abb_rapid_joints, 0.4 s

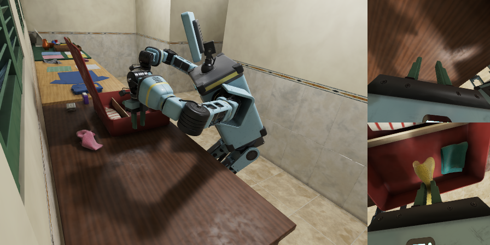R joints 141 43 -93 108 99 -101 40, 492 -220 196, 11 -15 -98, 42 -89 19, 12. L joints 135 53 -85 105 100 -104 8, 495 289 190, 2 5 -100, -70 -71 -5, 36. Torso joints 356. Base. Camera 431 1177 654, -14 -88 -45, -99 13 6
T_ROB_R: MoveAbsJ [141.3,42.7,-92.6,108.5,98.5,-101.5,39.5], vmax, fine, tool0;
T_ROB_R: g_MoveTo 11.5;
T_ROB_L: MoveAbsJ [134.5,53.1,-85.5,104.6,99.8,-104.3,7.9], vmax, fine, tool0;
T_ROB_L: g_MoveTo 35.6;
Set_torso [356.2];
Set_base [0.0,0.0,0.0];

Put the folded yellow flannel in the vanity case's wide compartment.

T_ROB_R: MoveAbsJ [138.6,46.9,-94.4,108.2,94.0,-100.5,34.5], vmax, fine, tool0;
T_ROB_R: g_MoveTo 7.2;
Set_base [0.0,0.1,0.0];
